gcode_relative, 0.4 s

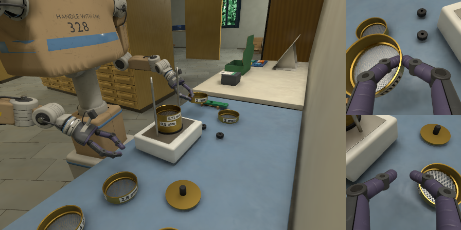R 263 -201 93, 79 23 -57, 28 -96 0, 18, tips 0 -18 146, 0 17 147. L 392 251 109, 73 -34 -59, -48 -87 -9, 0, tips 0 4 145, 0 -8 146. Base. Camera 617 -617 461, -31 84 -44, 95 32 -6

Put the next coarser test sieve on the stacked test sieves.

T1 G91 G1 X0.0 Y0.0 Z0.0 A0.0 B0.0 C0.0 S18.0
T2 G91 G1 X-8.4 Y-9.5 Z6.3 A0.0 B0.1 C-2.5 S0.1
